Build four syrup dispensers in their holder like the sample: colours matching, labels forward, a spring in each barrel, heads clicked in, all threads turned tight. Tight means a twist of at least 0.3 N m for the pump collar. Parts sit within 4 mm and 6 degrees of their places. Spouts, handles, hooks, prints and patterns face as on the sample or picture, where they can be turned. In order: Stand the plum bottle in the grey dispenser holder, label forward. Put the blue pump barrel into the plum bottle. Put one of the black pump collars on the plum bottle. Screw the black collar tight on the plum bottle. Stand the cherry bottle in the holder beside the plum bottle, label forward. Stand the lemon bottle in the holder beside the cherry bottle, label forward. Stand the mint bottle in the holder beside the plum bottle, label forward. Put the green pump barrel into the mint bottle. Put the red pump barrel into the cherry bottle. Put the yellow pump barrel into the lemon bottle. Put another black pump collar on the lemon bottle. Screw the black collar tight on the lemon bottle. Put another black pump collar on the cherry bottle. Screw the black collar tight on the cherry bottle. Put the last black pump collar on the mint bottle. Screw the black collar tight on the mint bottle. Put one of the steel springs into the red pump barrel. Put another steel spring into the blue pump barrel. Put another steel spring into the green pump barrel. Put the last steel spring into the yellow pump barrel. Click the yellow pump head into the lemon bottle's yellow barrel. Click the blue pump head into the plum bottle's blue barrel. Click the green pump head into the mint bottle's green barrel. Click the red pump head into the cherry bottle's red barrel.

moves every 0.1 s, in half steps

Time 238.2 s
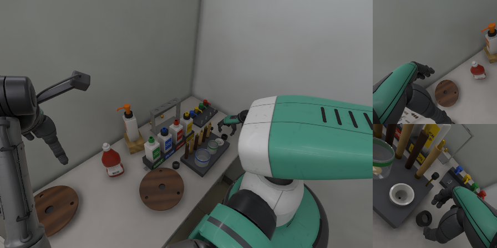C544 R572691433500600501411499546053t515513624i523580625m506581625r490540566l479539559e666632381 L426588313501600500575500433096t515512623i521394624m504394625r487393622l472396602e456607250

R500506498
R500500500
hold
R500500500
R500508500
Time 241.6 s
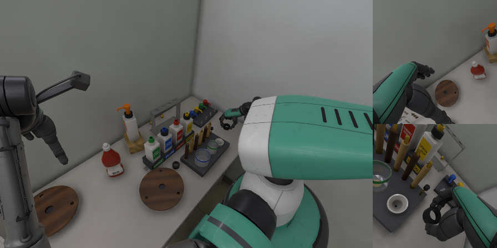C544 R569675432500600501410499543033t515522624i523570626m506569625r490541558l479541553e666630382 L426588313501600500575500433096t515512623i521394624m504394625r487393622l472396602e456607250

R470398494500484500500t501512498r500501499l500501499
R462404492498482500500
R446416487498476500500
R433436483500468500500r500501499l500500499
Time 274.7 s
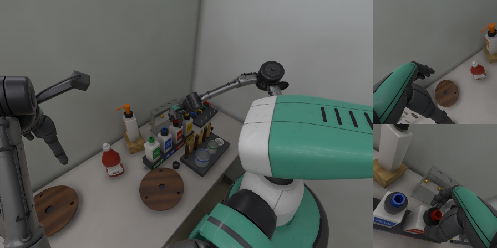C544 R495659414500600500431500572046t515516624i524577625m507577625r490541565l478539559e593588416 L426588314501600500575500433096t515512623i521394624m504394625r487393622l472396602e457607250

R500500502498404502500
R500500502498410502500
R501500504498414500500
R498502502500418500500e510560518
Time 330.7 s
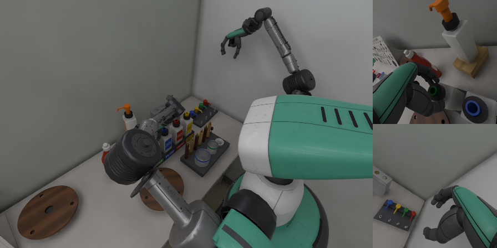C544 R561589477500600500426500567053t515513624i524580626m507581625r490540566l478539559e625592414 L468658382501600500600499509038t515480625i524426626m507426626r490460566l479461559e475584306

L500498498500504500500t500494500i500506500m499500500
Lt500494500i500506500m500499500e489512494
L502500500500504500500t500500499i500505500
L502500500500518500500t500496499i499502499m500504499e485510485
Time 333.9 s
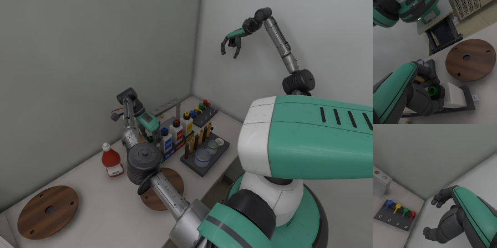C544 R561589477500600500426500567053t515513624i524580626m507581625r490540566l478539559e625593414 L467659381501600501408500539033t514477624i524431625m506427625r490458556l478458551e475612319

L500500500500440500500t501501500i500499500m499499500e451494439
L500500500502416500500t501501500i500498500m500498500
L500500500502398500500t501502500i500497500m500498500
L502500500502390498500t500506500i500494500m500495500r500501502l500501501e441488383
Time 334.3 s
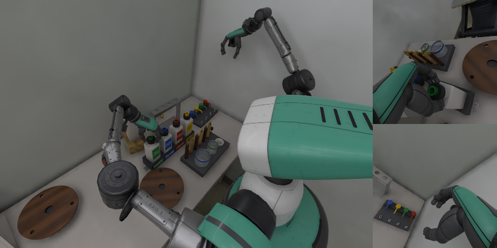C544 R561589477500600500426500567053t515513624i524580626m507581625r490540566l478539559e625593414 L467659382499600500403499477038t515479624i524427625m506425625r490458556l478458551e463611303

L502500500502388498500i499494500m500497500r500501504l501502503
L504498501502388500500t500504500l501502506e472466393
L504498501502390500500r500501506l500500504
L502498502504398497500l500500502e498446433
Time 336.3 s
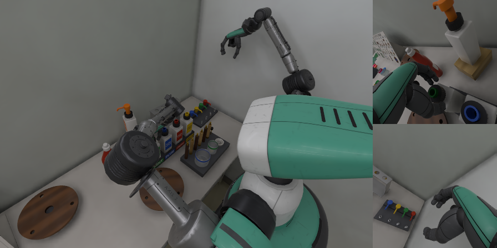C544 R561590477500600500426500567053t515513624i524580626m507581625r490540566l478539559e625593414 L467658383500600501599499516047t515484624i523422625m506422625r490460566l478461560e474587307

L502500498
hold
hold
hold
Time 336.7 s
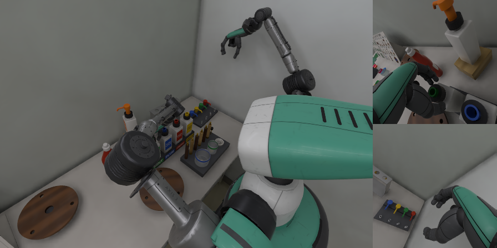C544 R561589477500600500426500567053t515513624i524580626m507581625r490540566l478539559e625593414 L468659383500600501599499516047t515484624i523422625m506422625r490460566l478461560e474587307

L500500498
hold
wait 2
Lt500495500i500505500m501505500
L500500500500502500500
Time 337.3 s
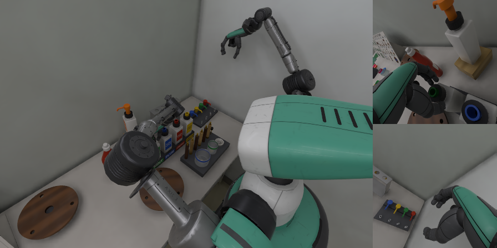C544 R561589477500600500426500567053t515513624i524580626m507581625r490540566l478539559e625593414 L467659382501600501599499516042t515482624i523425625m506425625r490460566l478461560e474587306

L500500500500504500500t500495500i500505500m500505500
Lt500496500i500504500m500505500
L500498500500504500500t500501500i500504500m500505500
L500498500500508500500i500504500m500505500
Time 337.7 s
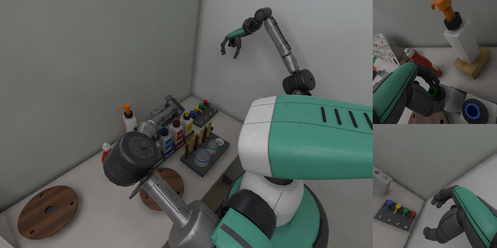C544 R561589477500600500426500567053t515513624i524580626m507581625r490540566l478539559e625593414 L467659382501600501599499513036t515481625i523430625m506430626r490460566l478461560e473587306

L500500500500528500500i500504500m500500499
L502500500500552500500i500504500
L502500500500580500500i500504500
L502500498500600500500t500497500i501500500m500501500e458504417
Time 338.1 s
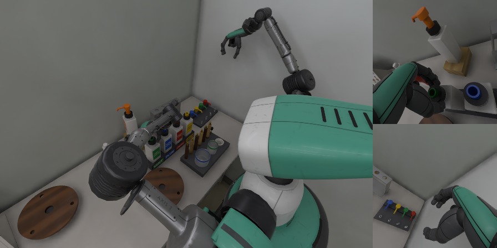C544 R561590477500600500426500567053t515513624i524580626m507581625r490540566l478539559e625593414 L468659383501600500595499468035t515482625i524434625m506429625r490460566l478461560e469586298

L504500497500608500500t500491498i500502499m500504499r500500499l501500499
L504500497500610500500t501485497i499505498m500506498r500500497l501500497e461522412
L504500497502606498500t500484497i499506498m500508498
L502498498502600498500t499487498m500509498r500500497l501500497
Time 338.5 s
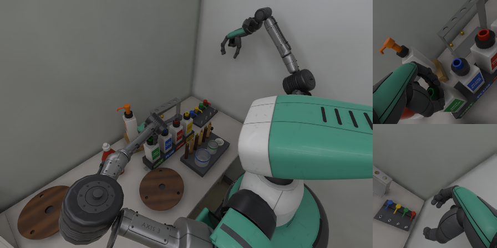C544 R561589477500600500426500567053t515513624i524580626m507581625r490540566l478539559e625592414 L469659382501600500545499411029t517477624i524435624m506430625r490460563l479461557e460590281

L500498498502594500500t499486497i499506499m500510497r500500497l501500497e479540455
L500500498502590500500
L502500500502588500500t498486497i499505499r500500497l500500498e478578490
L500498500500590498500e478604513
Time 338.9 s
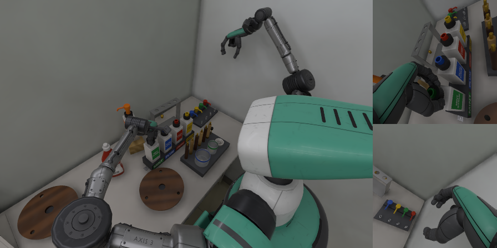C544 R561589477500600501426500567053t515513624i524580626m507581625r490540566l478539559e625593414 L469659382500600500482500402029t516477624i523436625m507430625r490460560l479461554e456602275

L497500496500594498500r500499497l500500498
L499502496500602498500
L500500498500608500500
L500500498500612500500r500499498l500499499
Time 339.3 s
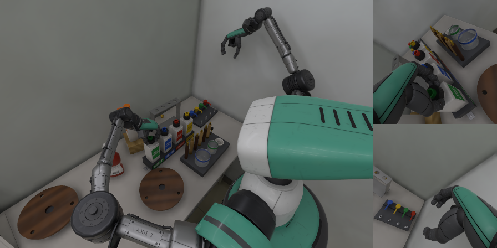C544 R561589477500600501426500567053t515513624i524580626m507581625r490540566l478539559e625593414 L468659381500600500420500440029t516477624i523436625m507430625r490459558l479461553e456616285

L500500498500612500500e537508609
L500500498498612500500e552488614
L500500500498612502500r499498499l500499499
L500500500498600502500
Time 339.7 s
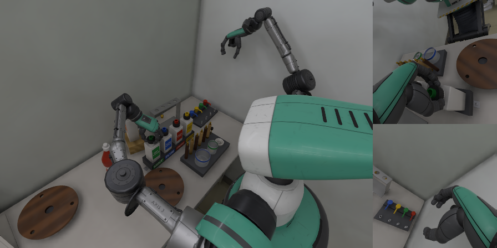C544 R561589477500600501426500567053t515513624i524580626m507581625r490540566l478539559e625592414 L467659381501600501400500507029t516478624i523436625m507430625r490458556l478459552e465616308

L502500500496582503500e565480587
L500498500496552503500
L500498500498522502500
Lt498488497i500503499m499509497l500499500
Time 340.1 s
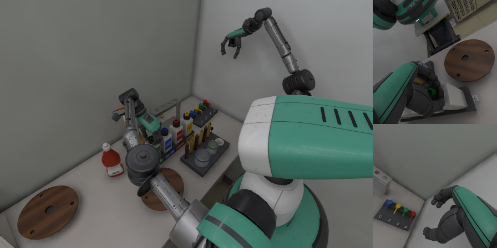C544 R561590477500600500426500567053t515513624i524580626m507581625r490540566l478539559e625593414 L468659381501600501411500545029t516477624i523436625m507430625r490457556l478459551e475614319

Lt497491498i500502500m499507498
L500498500
Lt498491498
Lt499494499i500501500m500505499
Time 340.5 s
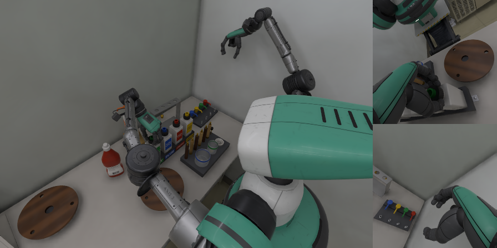C544 R561589477500600500426500567053t515513624i524580626m507581625r490540566l478539559e625593414 L467659381500600500411500546030t515478624i524436625m506430625r489457556l478458551e475614319

L500498500500496500500t500499500i500500499m500501500
L500498500500482500500t500501500i500499500m500499500
L500500500500456500500t500501500i500498500m500499500e465496460
L500500500500430500500t500502500i500497500m500498500
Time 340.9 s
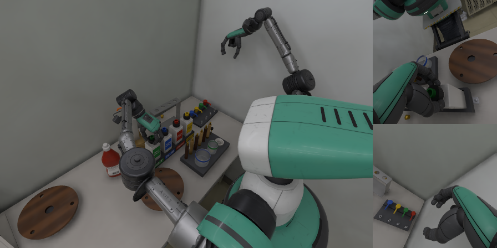C544 R561590477500600500426500567053t515513624i524580626m507581625r490540566l478539559e625593414 L468659381500600500403500525033t515480624i524435625m506428625r489457556l478458551e472613316

L498500500502406500500t500503500i500497500m500498500
L498500500502392500500t500506500i500490500m500493500r500501502l501501502e436496387
L500498500502386500500i500489500m500495500r500501504l500501502
L502496500502386500500t500502500r500502507l501502505e460480388
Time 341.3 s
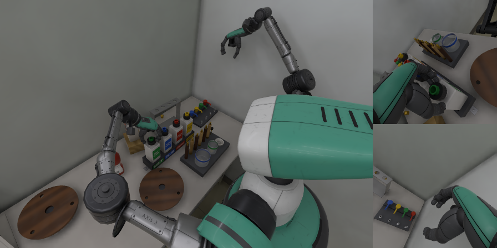C544 R561589477500600500426500567053t515513624i524580626m507581625r490540566l478539559e625592414 L467659381499600499413499450047t515485624i524424625m506422626r490458559l478459553e459612295

L502498500502386500500t500499500i500497500l500501503
L500498502504390499500r500500504l501501505e488456415
L500498502504400499500r500500502l501501503e502436440
L502498500504410499500r500500502l501501503
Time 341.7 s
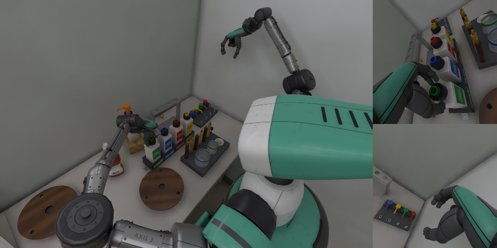C544 R561589477500600500426500567053t515513624i524580626m507581625r490540566l478539559e625592414 L468659382500600499472499404046t515484624i524422625m506422626r490459564l479461558e456603278

L502498500502414500500
L500498502502416500500r500500501e525428503
L500498502502414500500r500501501e524444517
L502498502500408500500e517472531
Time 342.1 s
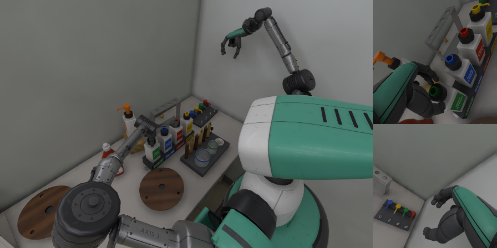C544 R561590477500600500426500567053t515513624i524580626m507581625r490540566l478539559e625592414 L468659382501600500533500405046t515484624i524422625m506422626r490460566l479461559e460590277

L500498502500400500500
L498496502502394500500
L500498502500388500500e538474584
L500498502500386500500
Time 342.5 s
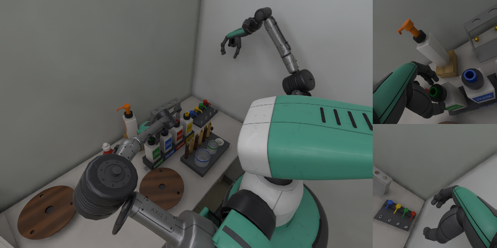C544 R561589477500600501426500567053t515513624i524580626m507581625r490540566l478539559e625593414 L468659382501600501589499455046t515484624i524422625m506422626r490460566l479461559e465585289

L500498500498386500500e548492596
L502500500498398500500e533520583
L504500499498416500500
L504504497498448498500
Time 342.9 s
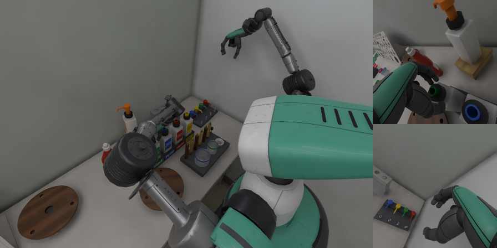C544 R561590477500600500426500567053t515513624i524580626m507581625r490540566l478539559e625593414 L468659382500600501598499521046t515484624i524422625m506422626r490460566l479461559e473588306

L502500500500478500500
L502498500500496500500
hold
L500500498t500498500i500501500m500502500
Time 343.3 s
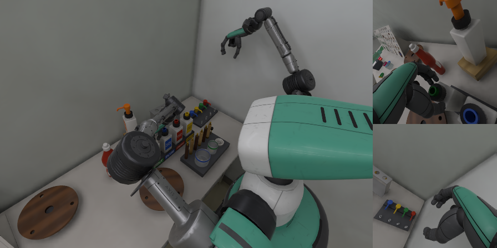C544 R561589477500600501426500567053t515513624i524580626m507581625r490540566l478539559e625593414 L468658382500600501597500525046t515484624i524422625m506422626r490460566l479461559e474589308

Lt500495500i500504500m500505500
L500500500500502500500i500504500m500505500
L500500500500504500500t500495500i500504500m500505500
L500498500500504500500t500496500i500504500m500505500
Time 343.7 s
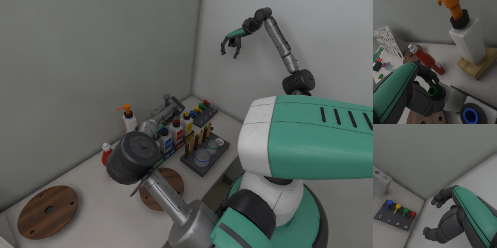C544 R561589477500600500426500567053t515513624i524580626m507581625r490540566l478539559e625593414 L468659382500600501597499524036t515479625i524427625m506428626r490460566l479461559e474589308

L500498500500504500500t500496500i500504500m500503500
L500500500500504500500t500501500i500504501m500500499
L502500500500520500500i500504500
L502500498500544500500i500505500
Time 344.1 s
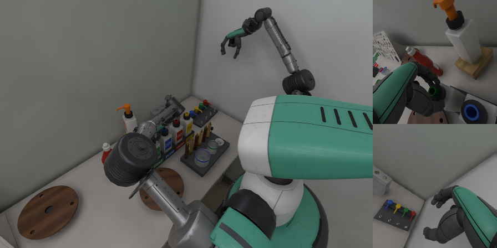C544 R561590477500600500426500567053t515513624i524580626m507581625r490540566l478539559e625593414 L468659382500600500599499513035t515480625i524431626m506428625r490460566l479461559e473588307

L502500498500570500500t500496500i500502500m500501500
L502500498500590498500t500490498i499503499m500504499r500499498l500500499e462494424
L502500498500602498500t500489498i499504499r500500497l501500497
L501500496500604500500t500490498i499504499m500505499
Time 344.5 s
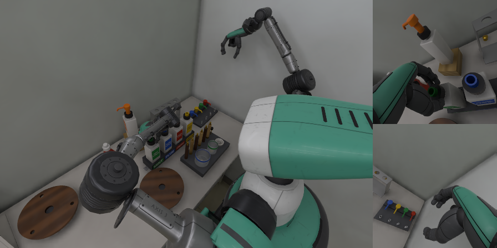C544 R561589477500600500426500567053t515513624i524580626m507581625r490540566l478539559e625592414 L468659382501600500586499449032t516477624i524432626m506428625r490460564l479461557e465588293

L503500495502604500500t499490498i499506499m500506499r500500497l501499497e464524414
L502500498502604498500t499488497m500507498r500500497
L500500498502600498500t499487497i499507498m500507498l500500498
L499500496502592498500t499485497i499507498m500508498r500500497l500500498
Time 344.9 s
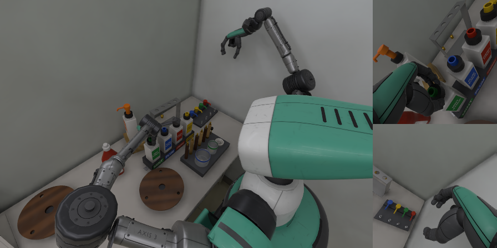C544 R561589477500600500426500567053t515513624i524580626m507581625r490540566l478539559e625593414 L469659381502600500530499405031t516476624i524433625m506429625r490460561l479460555e458594277

L499498496502588498500l500500498e483544477
L500498498502588500500r500499497l500499498e484558491
L498500500502588500500t499485496l500499498e484584510
L498502498500594498500
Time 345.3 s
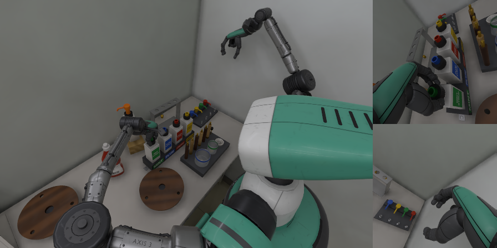C544 R561590477500600500426500567053t515513624i524580626m507581625r490540566l478539559e625593414 L468659381501600500475500403030t516476624i524433625m505429625r490459558l478459552e455607275

L496500499500600498500r500499499l500499499
L498500498500604498500
L500500500500606498500
L500500500500606500500r500499499e532508608
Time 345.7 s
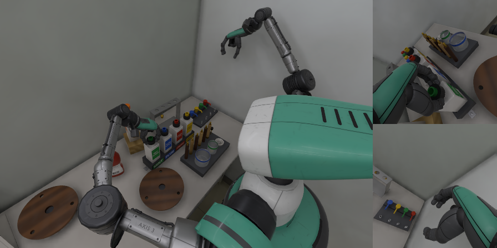C544 R561589477500600501426500567053t515513624i524580626m507581625r490540566l478539559e625593414 L467659381502600500411501454030t516476624i524433625m505429625r490458557l478459551e457617290

L500500500498606500500e547490611
L500498500498606500500
L500498502498600500500
L500498502498576502500
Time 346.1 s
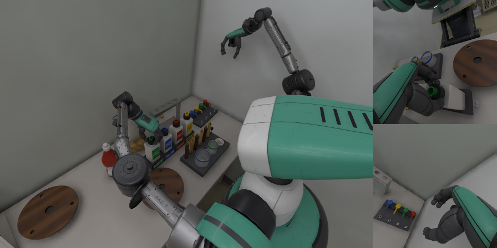C544 R561589477500600501426500567053t515513624i524580626m507581625r490540566l478539559e625593414 L467659381502600499403502524030t516476624i524433625m505429625r490458556l478459551e469616312

L502498500498550502500e546484554
L500498500498538502500e543472538
L500498500498532502500e542462536
L498496500500520502500
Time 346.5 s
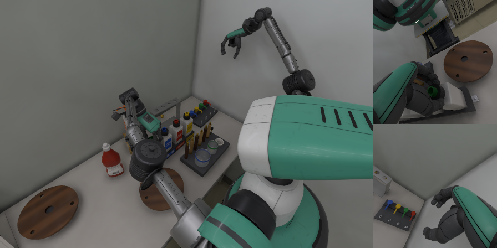C544 R561589477500600500426500567053t515513624i524580626m507581625r490540566l478539559e625593414 L467659381501600499413501549030t515476624i524433625m505429625r490458556l478459551e478611322

L498496500500508502500
Lt498486497m501509497r500499499
hold
hold
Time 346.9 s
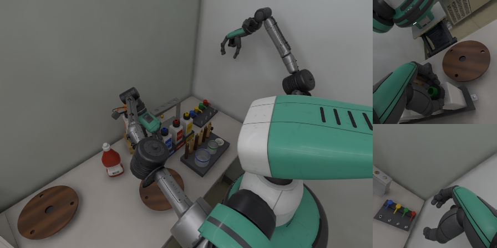C544 R561589477500600500426500567053t515513624i524580626m507581625r490540566l478539559e625593414 L467659381501600499413501550031t514477624i524433625m506429625r490457556l478459551e479610323

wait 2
L502496500
hold
L502496500t500487497i500504499m499507497
Lt500489498m499507498
Lt500490498i500503499m500506498
hold
L500498500500498500500t500494499i500502500m500504499
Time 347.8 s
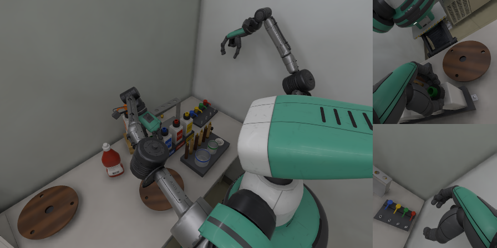C544 R561589477500600500426500567053t515513624i524580626m507581625r490540566l478539559e625593414 L467659381500600499413501550031t514477624i524433625m506429625r490457556l478459551e479610322

L500498500500494500500t500499500i500501500m500501500
L502498500500482500500t500501500i500499500m500499500
L502498498500458500500t500501500i500498500m500499500e463484459
L500498498502434500500t500502500i500497500m500498500
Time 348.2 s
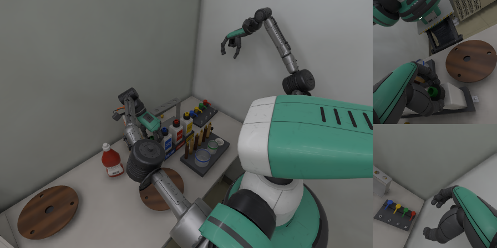C544 R561590477500600500426500567053t515513624i524580626m507581625r490540566l478539559e625593414 L468659381500600499407501536034t514479625i525432625m506427625r490457556l478459551e475608319

L500500498502412500500t500502500i500497500m499497500e428490409
L500500500502400498500t500506500i499492500m500493500r500501502l500501502
L500498502502396500500t501504500i499492500m500496500r500502506l500501503
L500498502502396500500i499495500m501499500r500501505l501503504
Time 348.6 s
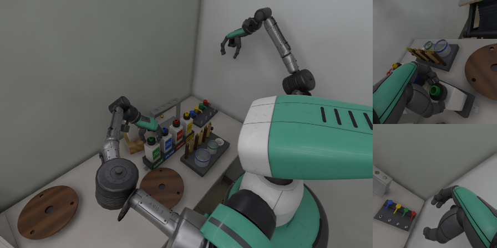C544 R561590477500600500426500567053t515513624i524580626m507581625r490540566l478539559e625593414 L467659381501600499402500479044t514483625i524425626m506422626r490458557l478459552e462606299

L502498502504396499500r500501503l501501505
L502498502504396499500r500502504e484460411
L502498500502396502500l500499503
L500498500502400500500l500500502e519420453
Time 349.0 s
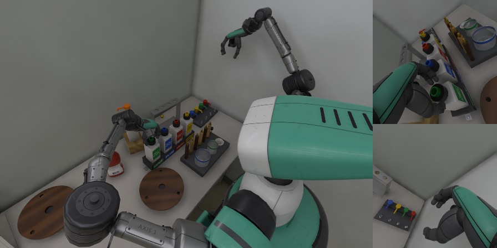C544 R561590477500600500426500567053t515513624i524580626m507581625r490540566l478539559e625593414 L468659382500600499452500412047t515484625i523422626m507422626r490461564l479460558e458598281

L502496502502408500500r500500502
L502498502502414500500
L502500502500420500500r500499501e583382538
L500498500500422500500
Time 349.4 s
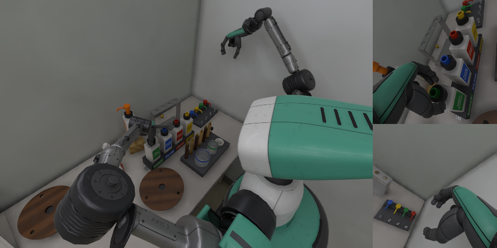C544 R561589477500600500426500567053t515513624i524580626m507581625r490540566l478539559e625593414 L469659382502600500513500401047t515484625i523422626m507422626r490460566l478461559e469576281

L498498498500422500500e602412561
L498498500500418500500e569456549
L498500500500414500500e529492541
L500500502500406500500e498520541
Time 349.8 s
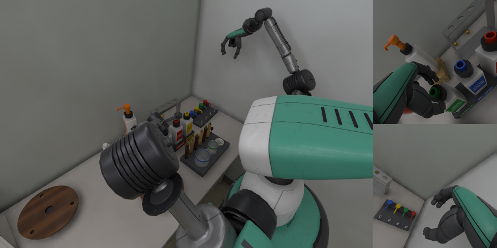C544 R561590477500600500426500567053t515513624i524580626m507581625r490540566l478539559e625593414 L468659382502600500566499425047t515484625i523422626m507422626r490460566l478461559e484564291

L501498504500400500500e479540547
L503500504500398500500e471560557
L503500504500398500500e468574562
L502500502500406500500e472580561
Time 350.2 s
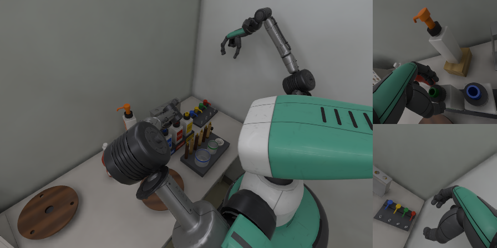C544 R561590477500600500426500567053t515513624i524580626m507581625r490540566l478539559e625593414 L468658383501600501599500487047t515484625i523422626m507422626r490460566l478461559e479575302

L502500498500422498500e479570547
L503502495500452498500e488548531
L502502498498480498500
hold
